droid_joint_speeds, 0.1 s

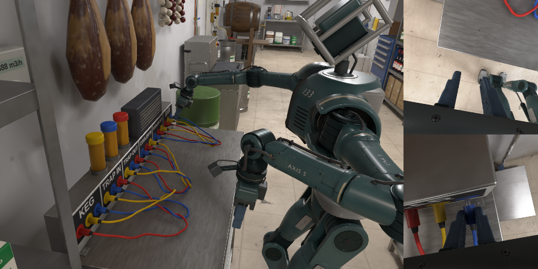R joints 81 44 -89 47 89 -59 2, 663 -433 66, 39 2 -92, 1 -100 -1, 16. L joints 97 103 -93 138 87 -87 36, 286 379 142, 14 0 -99, 1 -100 0, 32. Torso joints 439. Base. Camera 273 1003 647, 16 -90 -42, -98 -19 3

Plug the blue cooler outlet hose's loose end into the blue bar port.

[-0.02, -0.24, 0.06, -0.43, 0.07, -0.02, -0.22, 1.00, 0.00, -0.02, 0.00, -0.01, 0.00, 0.00, 0.01, 0.71, 0.000, 0.000, 0.000, 0.00]
